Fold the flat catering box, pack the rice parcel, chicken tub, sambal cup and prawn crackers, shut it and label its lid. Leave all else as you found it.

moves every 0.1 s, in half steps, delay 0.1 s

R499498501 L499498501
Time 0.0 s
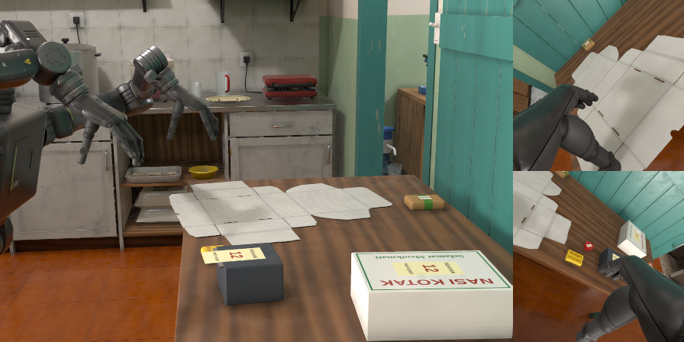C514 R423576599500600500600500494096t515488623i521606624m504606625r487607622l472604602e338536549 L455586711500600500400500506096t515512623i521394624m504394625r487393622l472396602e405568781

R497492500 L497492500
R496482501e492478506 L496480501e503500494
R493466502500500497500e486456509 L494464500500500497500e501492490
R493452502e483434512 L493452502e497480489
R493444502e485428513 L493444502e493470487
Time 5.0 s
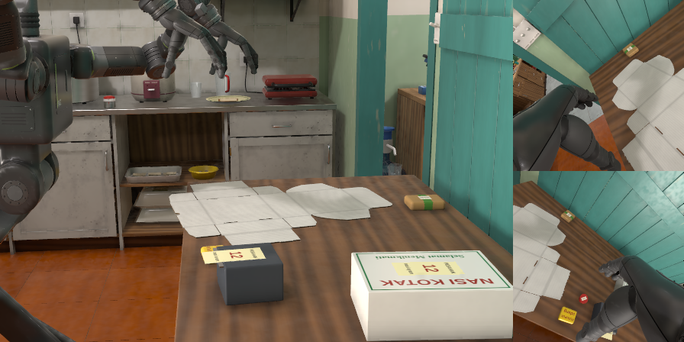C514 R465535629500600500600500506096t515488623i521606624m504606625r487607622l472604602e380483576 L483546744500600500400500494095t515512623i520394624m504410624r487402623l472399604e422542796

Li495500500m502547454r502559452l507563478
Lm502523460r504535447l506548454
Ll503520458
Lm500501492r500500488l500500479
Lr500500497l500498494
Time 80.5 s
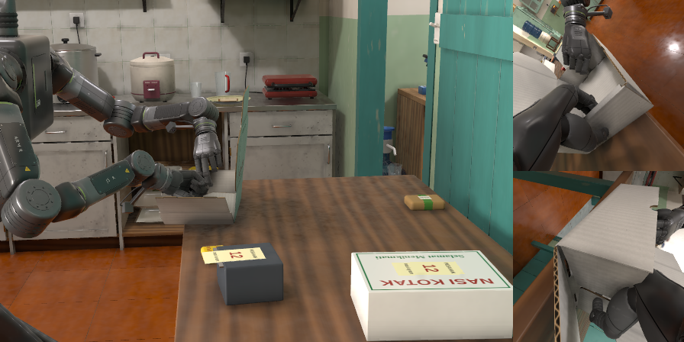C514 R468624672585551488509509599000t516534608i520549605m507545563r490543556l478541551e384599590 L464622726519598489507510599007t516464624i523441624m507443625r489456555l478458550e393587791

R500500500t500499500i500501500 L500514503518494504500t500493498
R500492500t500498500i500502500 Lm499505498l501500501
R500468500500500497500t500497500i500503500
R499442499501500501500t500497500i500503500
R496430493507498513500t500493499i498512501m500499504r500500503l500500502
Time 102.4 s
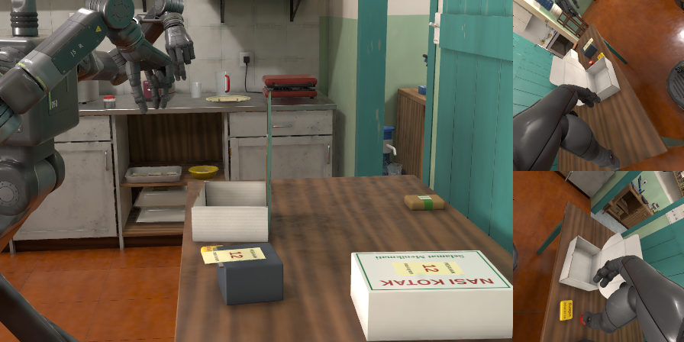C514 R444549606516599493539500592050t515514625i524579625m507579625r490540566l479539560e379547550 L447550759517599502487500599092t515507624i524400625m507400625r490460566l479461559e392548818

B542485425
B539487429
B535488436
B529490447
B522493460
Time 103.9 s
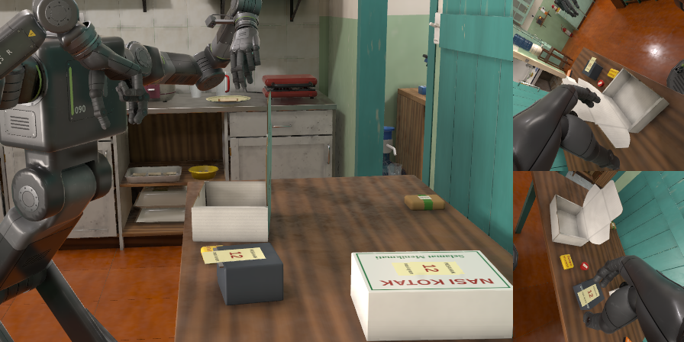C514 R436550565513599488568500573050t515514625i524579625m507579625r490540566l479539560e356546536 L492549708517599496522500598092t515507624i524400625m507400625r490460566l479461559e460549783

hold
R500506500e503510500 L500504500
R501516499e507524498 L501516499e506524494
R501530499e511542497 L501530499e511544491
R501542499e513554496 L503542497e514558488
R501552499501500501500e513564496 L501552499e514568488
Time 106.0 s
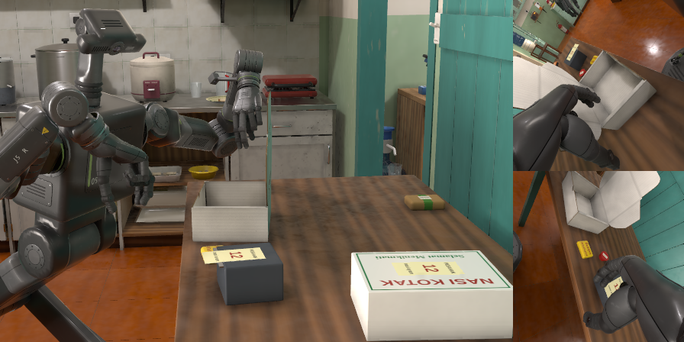C514 R437590565512599489568500573050t515514625i524579625m507579625r490540566l479539560e362591531 L492589708516599497522499598092t515507624i524400625m507400625r490460566l479461559e472601774

R496520501e518540490 L497520503e517532497
R496506501499500499500e514522494 L496506501499500499500
hold
L496496501
R497500500
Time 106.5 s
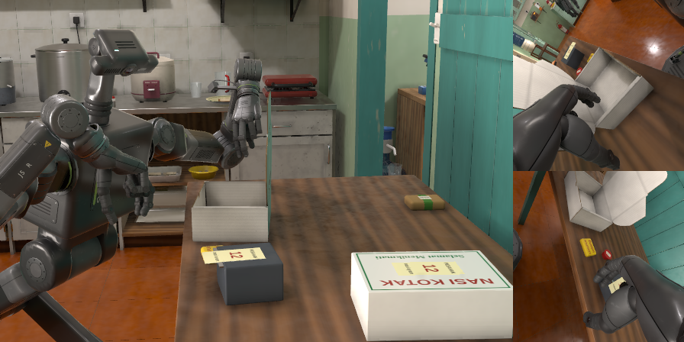C514 R437594565513598488568500573050t515514625i524579625m507579625r490540566l479539560e365599530 L492594708517598496522500598092t515507624i524400625m507400625r490460566l479461559e475608773

hold
hold
L515532528500496489500e484550493
L531562558498492476500e457594489
L541582576497488472500e432610490
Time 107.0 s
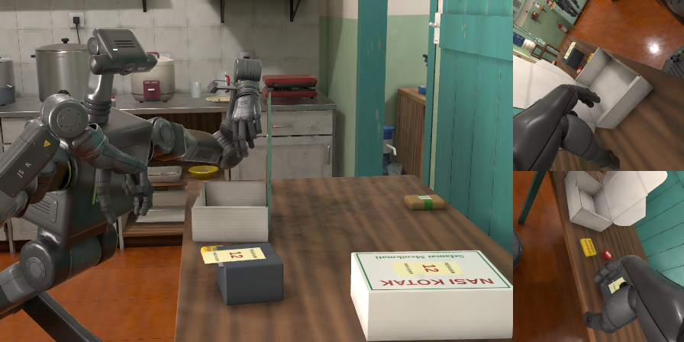C514 R437594565513598488568500573050t515514625i524579625m507579625r490540566l479539560e365599530 L493595709519598496521500598092t515507624i524400625m507400625r490460566l479461559e474610772

L546574576498490476500e421582501
R497498506 L500498506500500497500
R499494504
hold
hold
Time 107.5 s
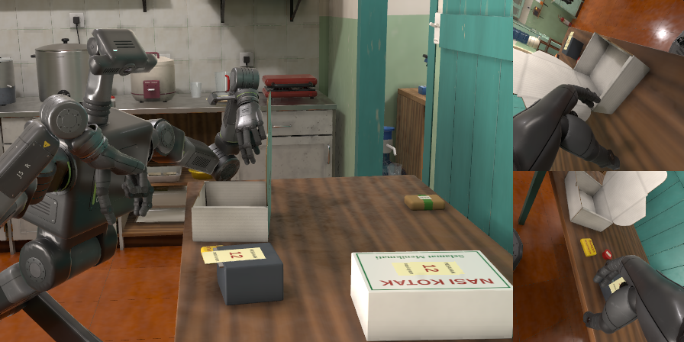C514 R436594565513599488568500573050t515514625i524579625m507579625r490540566l479539560e365599530 L496600715528596497518498598092t515507624i524400625m507400625r490460566l479461559e470619772

hold
hold
Le489492511
Le482486519
Le481482520
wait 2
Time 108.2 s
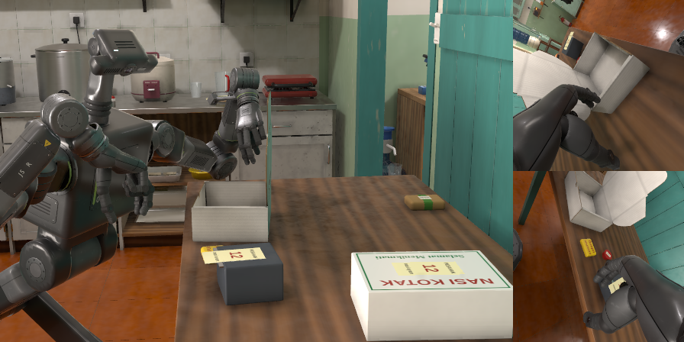C514 R437594565513599488568500573050t515514625i524579625m507579625r490540566l479539560e366599530 L496600715528596496518498598092t515507624i524400625m507400625r490460566l479461559e468617774

hold
hold
hold
Le487488513
Le475478523
Le471472527
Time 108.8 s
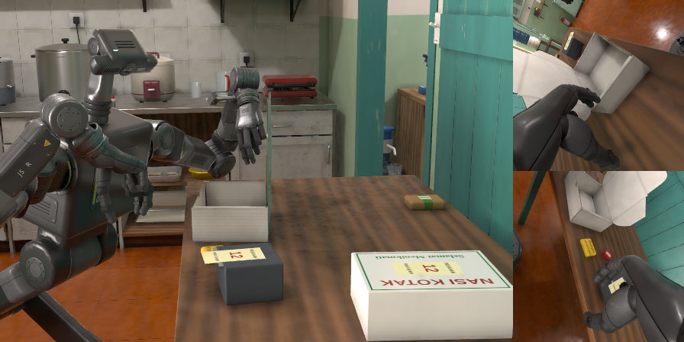C514 R437594565513599488568500573050t515514625i524579625m507579625r490540566l479539560e366599530 L496600715528596496518498598092t515507624i524400625m507400625r490460566l479461559e466616775

Le472474523
Le475476520
Le476474519
Le478476517
Le475476517
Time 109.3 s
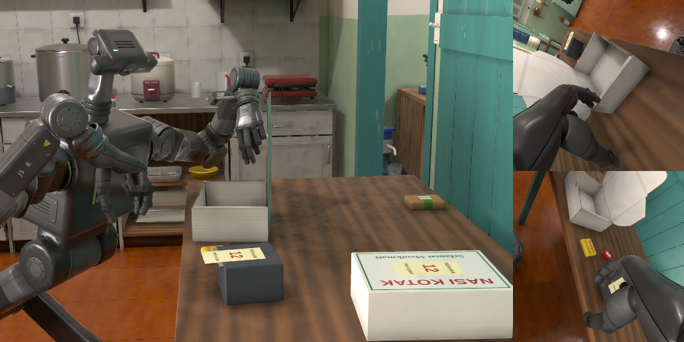C514 R436594565513599488568500573050t515514625i524579625m507579625r490540566l479539560e366599530 L496600715528596496518498598092t515507624i524400625m507400625r490460566l479461559e460609781

Le478476514
Le479476513
Le479474513
Le480476512
Le480478512
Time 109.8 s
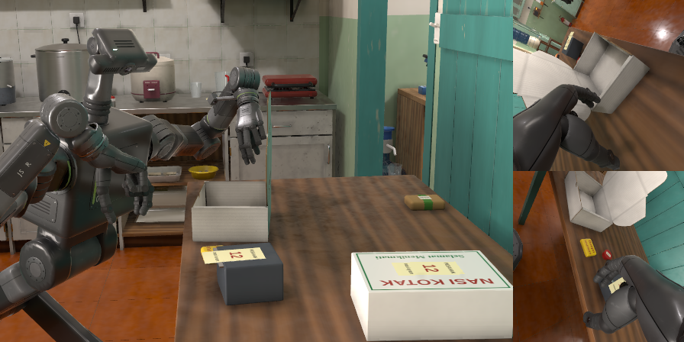C514 R436594565513598488568500573050t515514625i524579625m507579625r490540566l479539560e365599530 L496600715528596496518498598092t515507624i524400625m507400625r490460566l479461559e454603785

Le482478510
Le483476509
hold
hold
hold
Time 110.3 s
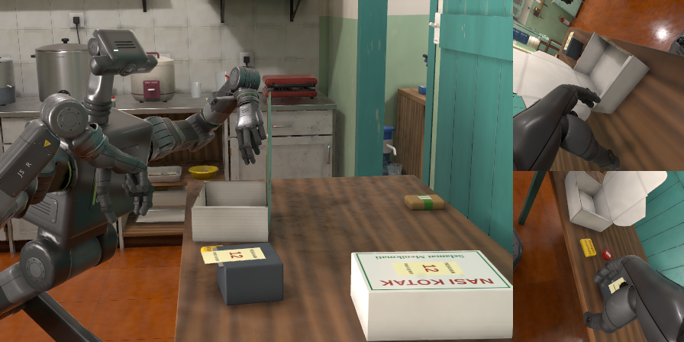C514 R436594565513599488568500573050t515514625i524579625m507579625r490540566l479539560e366599530 L496600715528596496519498598092t515507624i524400625m507400625r490460566l479461559e450598787

L509494542500498494500e475510506
L522492583498496490500e456520508
L543490600497494486500
L562492582498494484500
L587496551500492483500
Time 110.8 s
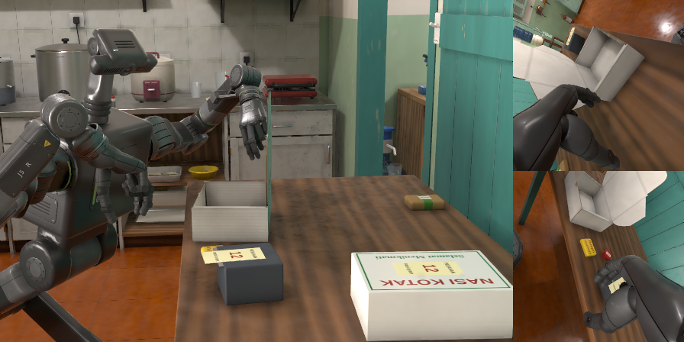C514 R436594565513599488568500573050t515514625i524579625m507579625r490540566l479539560e365599530 L500599727533594496516499599092t515507624i524400625m507400625r490460566l479461559e445600788

L604498522501492484500
L612498500501494484500
L612498488500494486500
L611500483498494484500
L611502480498494484500
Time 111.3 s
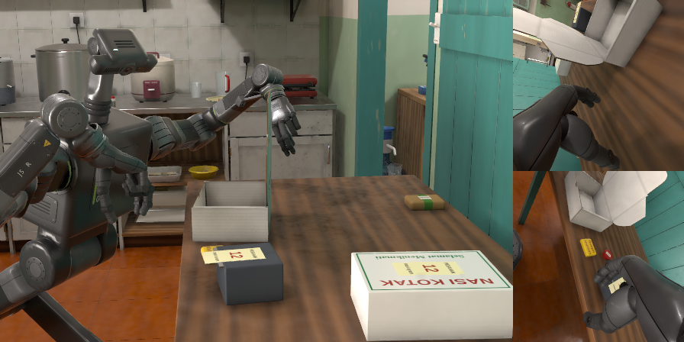C514 R437594565513599488568500573050t515514625i524579625m507579625r490540566l479539560e365599530 L525599733545589497511498599092t515507624i524400625m507400625r490460566l479461559e453596786

L609504474498494484500
L608506469500494486500
L606508463500494486500
L604510459500496486500
L604514453498496487500
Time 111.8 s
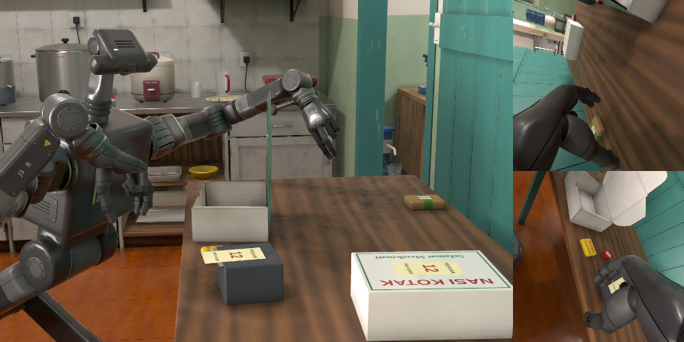C514 R437594565513599488568500573050t515514625i524579625m507579625r490540566l479539560e365599530 L553600728555584499505498600092t515507624i524400625m507400625r490460566l479461559e467587781

L601516450498496487500
L600518446498496487500
L597518443498496487500
L597518441498496487500
L595520442497496489500
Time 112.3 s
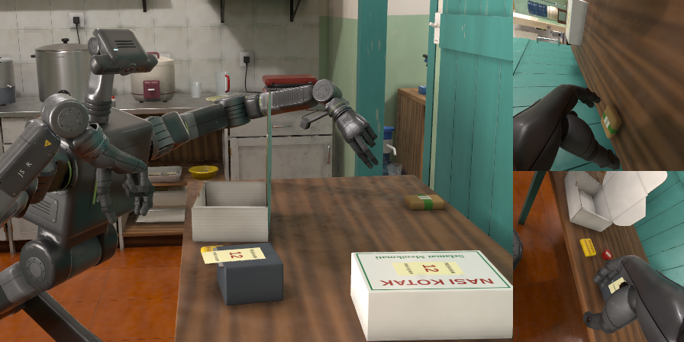C514 R437594565513599488568500573050t515514625i524579625m507579625r490540566l479539560e365599530 L578605716562578500502499600092t515507624i524400625m507400625r490460566l479461559e482578770

L595518442498496490500
L597518443500496489500
L598518442500496489500
L591518443500496489500
L557512461498496493500
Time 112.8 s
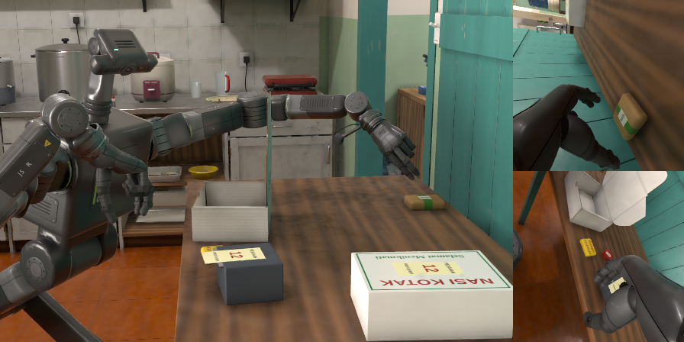C514 R437594565513599488568500573050t515514625i524579625m507579625r490540566l479539560e365599530 L603610703568573502498499600092t515507624i524400625m507400625r490460566l479461559e499575749

L521502481499498496500
hold
hold
L499498499
hold
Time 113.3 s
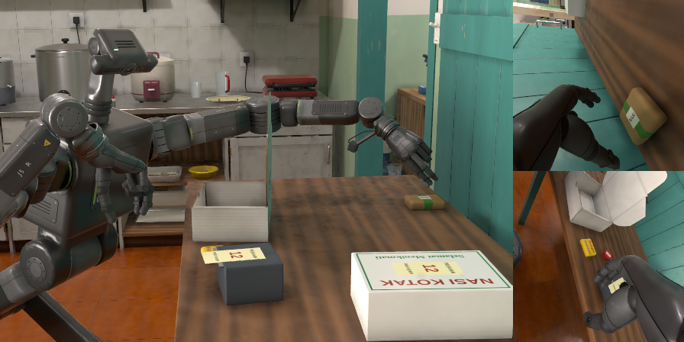C514 R436594565513598488568500573050t515514625i524579625m507579625r490540566l479539560e365599530 L610611698571571502497500600092t515507624i524400625m507400625r490460566l479461559e503576740

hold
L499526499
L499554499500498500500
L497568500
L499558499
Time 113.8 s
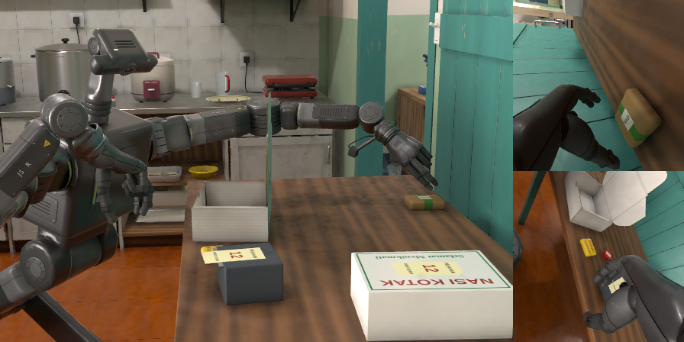C514 R437594565513599488568500573050t515514625i524579625m507579625r490540566l479539560e365599530 L611619698570571503496500600092t515507624i524400625m507400625r490460566l479461559e504580740

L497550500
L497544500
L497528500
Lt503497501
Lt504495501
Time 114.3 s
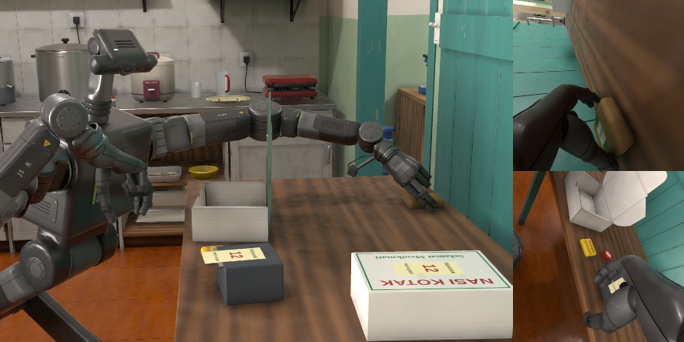C514 R436594565513598488568500573050t515514625i524579625m507579625r490540566l479539560e365599530 L611629699571571503496499600096t512511623i524400625m507400625r490460566l479461559e504581740

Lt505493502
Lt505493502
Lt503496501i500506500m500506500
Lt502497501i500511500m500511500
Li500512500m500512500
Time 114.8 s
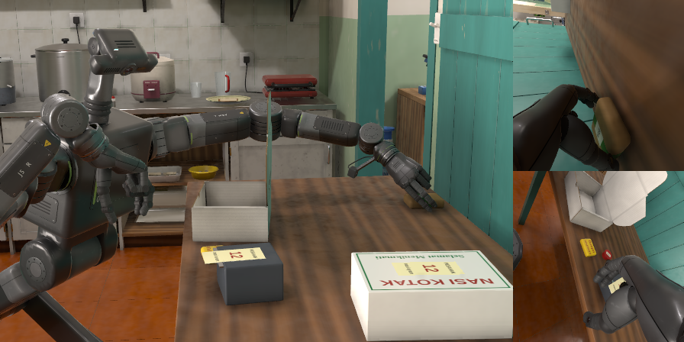C514 R437594565513599488568500573050t515514625i524579625m507579625r490540566l479539560e365599530 L611629699571571503496499600092t513510623i524404626m507403625r490460566l479461559e504581739

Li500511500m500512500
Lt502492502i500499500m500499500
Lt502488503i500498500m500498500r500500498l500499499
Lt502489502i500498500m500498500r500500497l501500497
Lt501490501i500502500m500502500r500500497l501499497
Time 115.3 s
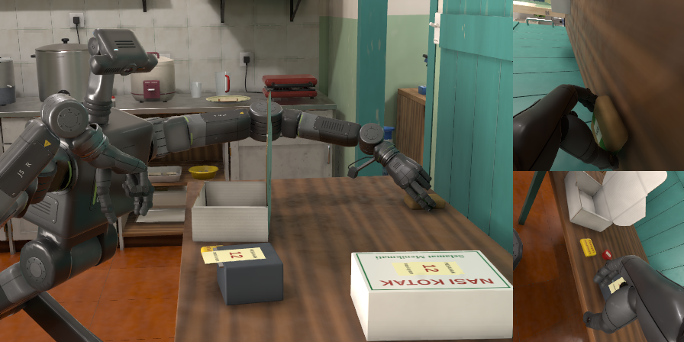C514 R437594565513599488568500573050t515514625i524579625m507579625r490540566l479539560e365599530 L611630698570571503496500600078t514504625i524411626m507411625r490459565l478461559e504581739

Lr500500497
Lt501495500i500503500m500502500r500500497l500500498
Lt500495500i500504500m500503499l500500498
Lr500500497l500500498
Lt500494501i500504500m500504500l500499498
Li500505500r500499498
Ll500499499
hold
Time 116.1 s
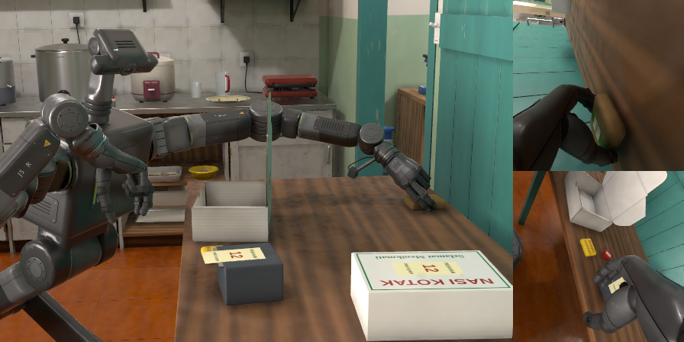C514 R437594565513599488568500573050t515514625i524579625m507579625r490540566l479539560e365599530 L611630698570571503496500600072t515500625i524413625m507413625r490459559l478459553e504581739

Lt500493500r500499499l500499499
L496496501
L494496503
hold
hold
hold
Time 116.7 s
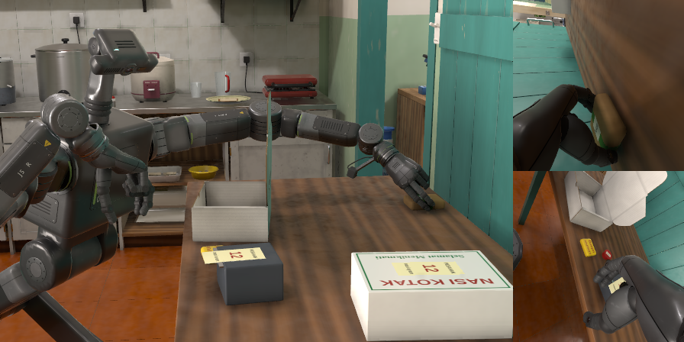C514 R437594565513599488568500573050t515514625i524579625m507579625r490540566l479539560e365599530 L610630698570571503496500600071t515500625i524413625m507413625r490458558l478458552e504581740

L496456501
L490420504
L462406519500500503500e475442540
L428428536502504510500e457444567
L405452550502506513500
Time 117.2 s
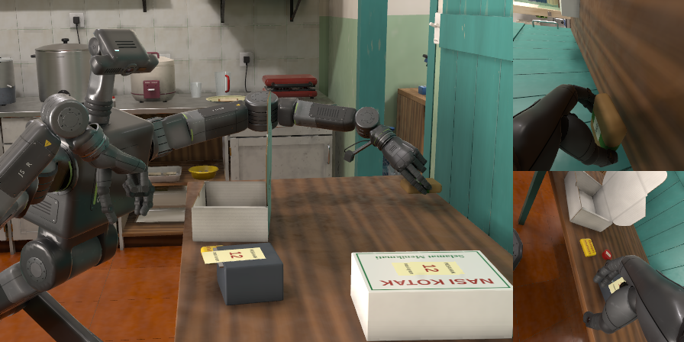C514 R437594565512599488568500573050t515514625i524579625m507579625r490540566l479539560e365599530 L606617700569572503496499600071t515500625i524413625m507413625r490458558l478458552e502574744

L396468553500506514500
L392480554500506514500
L392480554502506516500
L391480555502506516500
L391478555502506516500
